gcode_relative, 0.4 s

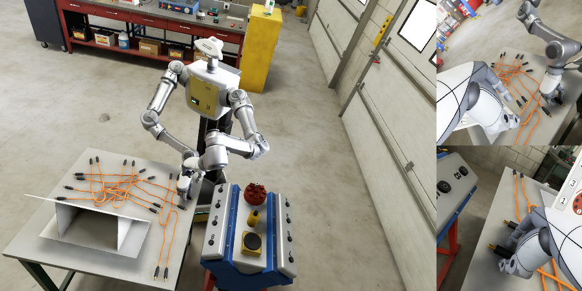R 568 265 17, -4 17 -99, 98 21 -1, 13, tips 15 30 134, 16 71 136, 7 47 80, -11 43 71. L 671 355 342, -3 3 -100, -2 100 3, 15, tips 15 -29 134, 17 -72 135, 7 -47 80, -11 -44 72. Base. Camera 1291 748 1200, -67 -33 -66, -55 83 14

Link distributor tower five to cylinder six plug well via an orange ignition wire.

T1 G91 G1 X0.0 Y0.0 Z0.0 A0.0 B0.0 C0.0 S2.4
T1 M100 (thumb) 1.5 3.3 0.0
T1 M100 (index) 1.3 -6.5 0.1
T2 G91 G1 X0.0 Y0.0 Z0.0 A0.0 B0.0 C0.0 S14.9
